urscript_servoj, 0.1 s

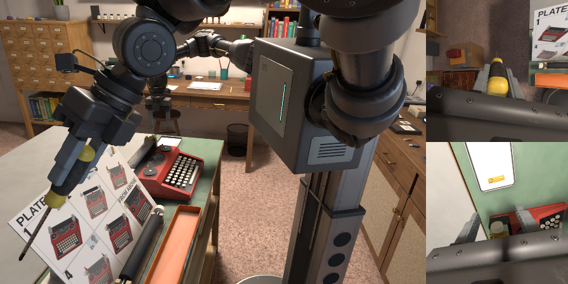R joints 103 74 -119 94 -73 2 39, 423 -577 955, 1 0 -100, -94 34 -1, 68. L joints 141 38 -125 119 -71 -2 126, 564 320 1246, 56 15 -81, -48 -74 -47, 29. Torso joints 805. Base. Camera 437 704 1472, -19 -88 -44, -98 20 2
servoj([1.7944, 1.2943, -2.0710, 1.6422, -1.2767, 0.0397, 0.6873]) # right
rq_move(96) # right
servoj([2.4665, 0.6546, -2.1849, 2.0689, -1.2317, -0.0266, 2.1934]) # left
rq_move(188) # left
set_torso([0.805])
set_base([0.000, 0.000, 0.0000])

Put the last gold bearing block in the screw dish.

servoj([1.7795, 1.2011, -2.0306, 1.6852, -1.3003, 0.0479, 0.8206]) # right
servoj([2.4570, 0.6558, -2.1877, 2.0747, -1.2272, -0.0394, 2.1986]) # left
rq_move(255) # left
set_torso([0.810])
set_base([0.000, 0.000, -0.0002])
